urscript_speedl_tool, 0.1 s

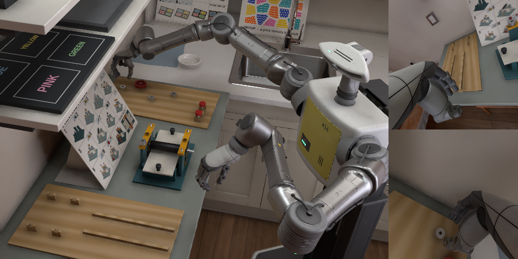R -256 1152 1920, 1 100 0, -93 1 36, 40, tips 14 22 134, 26 79 135, 7 78 136, -11 43 71. L 118 1052 1136, 0 100 1, 96 0 29, 30, tips 15 -28 134, 25 -74 135, 7 -73 135, -11 -74 131. Base. Camera 1235, 4 60 80, 100 -6 0

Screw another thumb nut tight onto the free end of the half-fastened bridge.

speedl(in_tool([-0.005, -0.002, 0.001, 0.00, 0.00, 0.00]), a=5) # right
rq_move(157) # right
set_thumb([0.000, 0.000, 0.000]) # right
set_index([0.000, 0.000, 0.000]) # right
set_middle([0.000, 0.000, 0.000]) # right
set_ring([0.000, 0.000, 0.000]) # right
speedl(in_tool([0.000, 0.000, 0.000, 0.00, 0.00, 0.00]), a=5) # left
rq_move(182) # left
set_thumb([0.000, 0.000, 0.000]) # left
set_index([0.000, 0.000, 0.000]) # left
set_middle([0.000, 0.000, 0.000]) # left
set_ring([0.000, 0.000, 0.000]) # left
set_base([0.000, 0.000, 0.00])
